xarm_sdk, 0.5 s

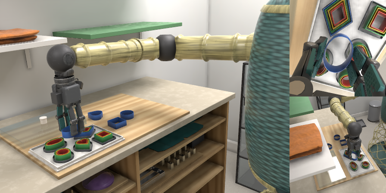R 721 192 82, -1 -1 -100, -99 15 1, 50. Camera 47 834 469, 49 -82 -31, -86 -50 -4
arm.set_servo_cartesian([721.0, 192.5, 82.1, 179.5, -0.7, -98.8])
arm.set_gripper_position(383)

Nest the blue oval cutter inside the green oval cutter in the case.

arm.set_servo_cartesian([757.5, 241.5, 75.0, 179.9, -0.2, -102.2])
arm.set_gripper_position(347)
